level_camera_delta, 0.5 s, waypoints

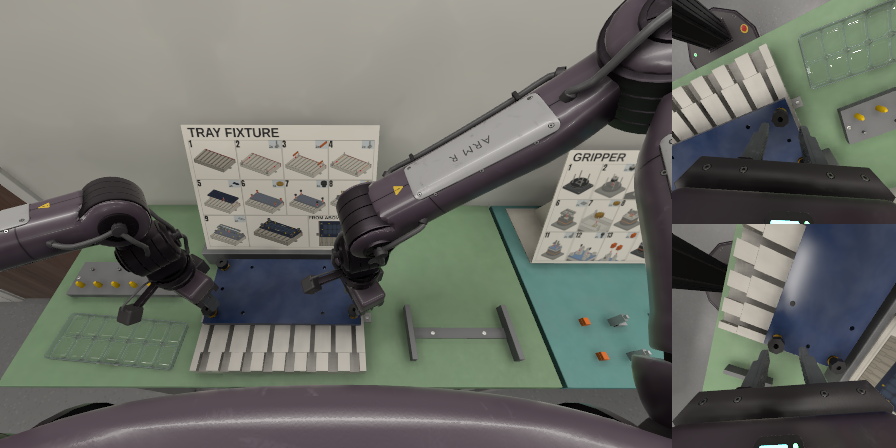R 40 562 212, 0 100 0, -45 0 89, 42. L -277 564 212, 0 100 0, -88 0 48, 42. Base. Head 0 54. Camera 675, 0 81 59, 100 0 0

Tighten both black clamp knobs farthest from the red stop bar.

R500527487500446500500 L500525489500459500500
